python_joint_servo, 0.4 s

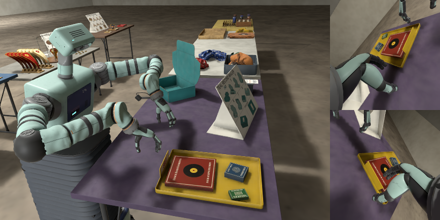R joints 85 74 -63 121 88 -73 70, 530 -157 127, -1 2 -100, 91 41 -1, 56, tips 12 5 104, 18 74 106, 3 74 105. L joints 96 58 -72 117 84 -81 87, 529 62 127, 0 -1 -100, -92 40 0, 57, tips 13 -4 104, 17 -74 105, 4 -74 105. Torso joints 154. Base. Camera 896 -939 698, -31 85 -43, 95 31 -6
right.servo_j([1.484, 1.286, -1.105, 2.109, 1.533, -1.282, 1.221])
right.gripper.move(0.056)
right.move_thumb(0.012, 0.005, 0.104)
right.move_index(0.018, 0.074, 0.106)
right.move_middle(0.003, 0.074, 0.105)
left.servo_j([1.672, 1.009, -1.254, 2.045, 1.466, -1.406, 1.515])
left.gripper.move(0.057)
left.move_thumb(0.013, -0.004, 0.104)
left.move_index(0.017, -0.074, 0.105)
left.move_middle(0.004, -0.074, 0.105)
torso.move(0.154)
base.move(0.000, 0.000, 0.000)

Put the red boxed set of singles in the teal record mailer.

right.servo_j([1.431, 1.201, -1.128, 1.862, 1.424, -1.247, 1.278])
right.gripper.move(0.057)
right.move_index(0.017, 0.073, 0.106)
right.move_middle(0.003, 0.073, 0.106)
left.servo_j([1.686, 0.775, -1.323, 1.758, 1.371, -1.508, 1.814])
